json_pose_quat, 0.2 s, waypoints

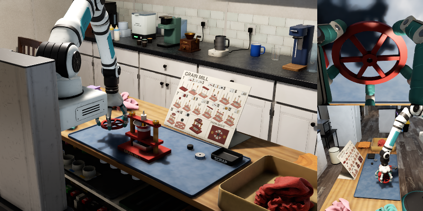R 535 253 87, 0 0 -100, 86 51 0, 109, tips 0 -65 147, 59 -20 146, 36 49 146, -36 50 146, -59 -19 146. Base. Camera -710 -1021 804, 73 59 -34, 63 -78 0
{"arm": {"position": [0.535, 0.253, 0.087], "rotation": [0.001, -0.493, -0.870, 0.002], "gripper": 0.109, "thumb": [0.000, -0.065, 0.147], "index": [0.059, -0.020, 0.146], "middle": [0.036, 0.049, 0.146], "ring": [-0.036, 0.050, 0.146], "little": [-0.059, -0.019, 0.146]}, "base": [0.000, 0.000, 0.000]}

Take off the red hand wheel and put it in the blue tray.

{"arm": {"position": [0.534, 0.254, 0.043], "rotation": [0.000, -0.493, -0.870, -0.001], "gripper": 0.094, "thumb": [0.000, -0.056, 0.146], "index": [0.047, -0.016, 0.146], "middle": [0.027, 0.039, 0.145], "ring": [-0.028, 0.039, 0.145], "little": [-0.046, -0.015, 0.146]}}
